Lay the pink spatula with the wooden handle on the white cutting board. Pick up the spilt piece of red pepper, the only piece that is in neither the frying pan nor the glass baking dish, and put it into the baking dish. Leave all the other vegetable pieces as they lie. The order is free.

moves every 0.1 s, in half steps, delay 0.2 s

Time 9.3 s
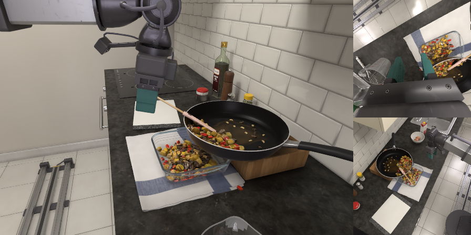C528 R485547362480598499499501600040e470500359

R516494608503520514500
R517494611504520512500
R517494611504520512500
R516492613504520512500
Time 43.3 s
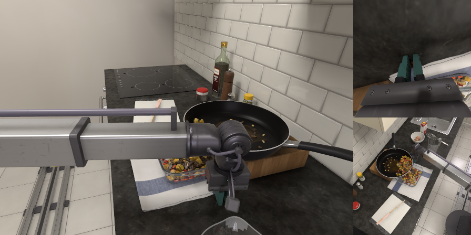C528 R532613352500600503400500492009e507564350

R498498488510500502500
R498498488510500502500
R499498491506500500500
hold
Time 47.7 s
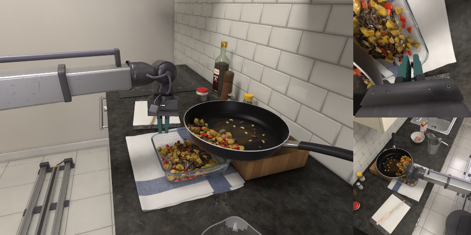C528 R490593405500599487400500500009e468545401

R501500498511500500500
R502500501506500500500
hold
hold
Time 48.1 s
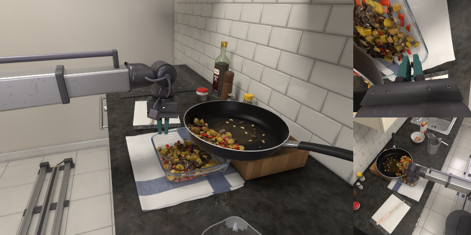C528 R490593405500600496400500500009e468545397

hold
R500506500
R500518500e499518502
R500536500e497534501
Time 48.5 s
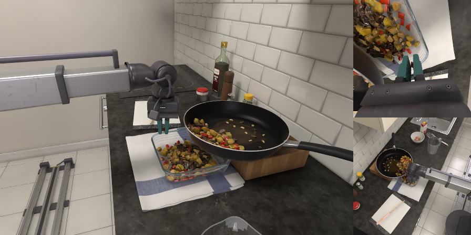C528 R490594405500600497400500500009e468545397

R500550500e497546501
R500556500e498552499
R500552500e499550502
R500538500e499538502
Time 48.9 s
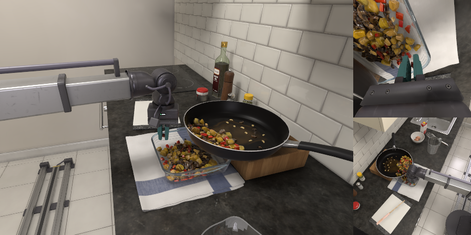C528 R490601405500600497400500500009e468553397

hold
hold
hold
R500500500
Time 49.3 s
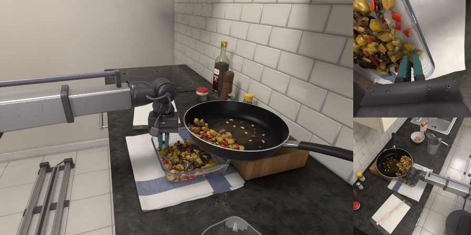C528 R490606405500600497400500500009e468558397

hold
R500502500500500500505
hold
hold
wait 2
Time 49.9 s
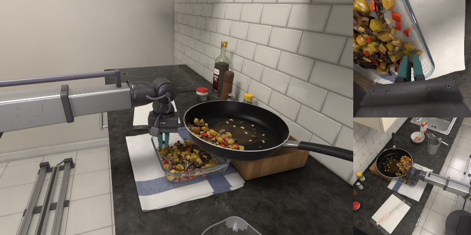C528 R490606405500600497400500500014e468558397

hold
R500498500
R500488500e498488499
R500470500e498472499
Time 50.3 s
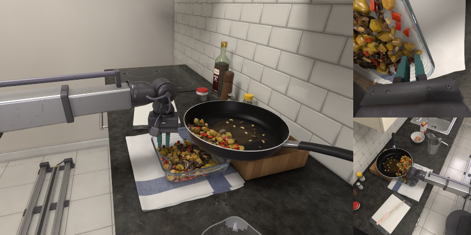C528 R490606405500600497400500500014e468558397

R500454500e499456502
R498442499e499450502
R500442500e499450502
R500448500e500450500
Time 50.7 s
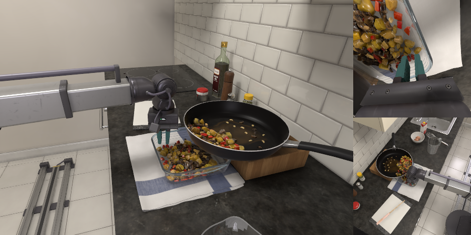C528 R490600405500600497400500500014e468550397

R500460500e500460500
hold
hold
hold
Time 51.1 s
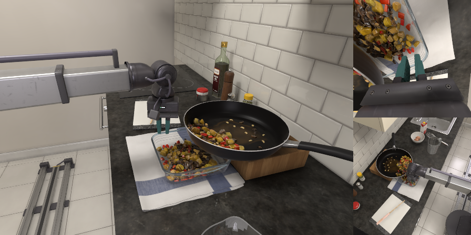C528 R490592405500600497400500500014e467543397

R475502492500500500526
R445500481498500499540
R413500470498500499540
R395500465500500500540
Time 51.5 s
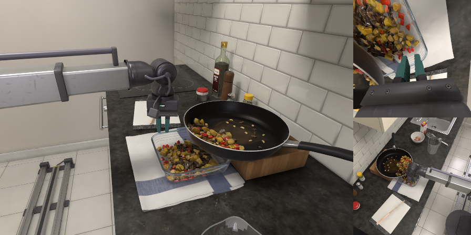C528 R488592404500600497400500500014e463543395

R395500465500500500540
R406500470500500500540
R433500479500500500540
R456500486500500500540
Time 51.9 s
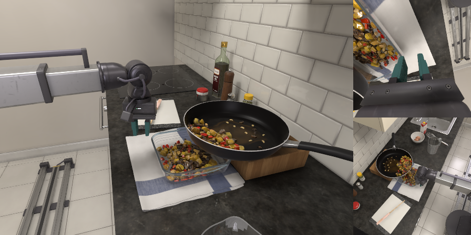C528 R469592398500600496400500500036e444543389

R479500493500500500540
R493500497499500502540
hold
hold
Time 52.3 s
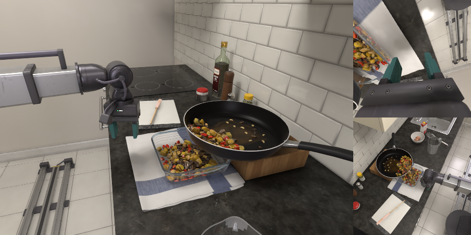C528 R461592395501600496400501500063e438543387

hold
hold
hold
hold
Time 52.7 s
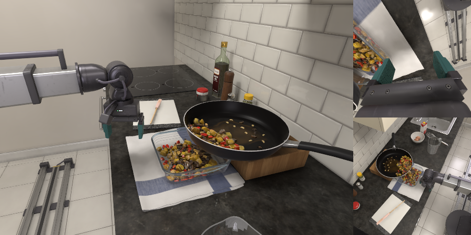C528 R461592395500600496400500500094e438543387

hold
hold
hold
hold
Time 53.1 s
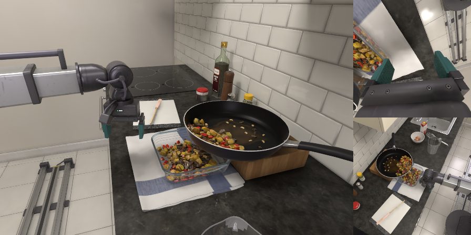C528 R461592395500600496400500500094e438543387

hold
hold
hold
hold
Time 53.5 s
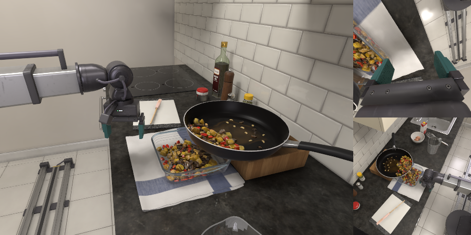C528 R461592395500600496400500500094e438543387

done
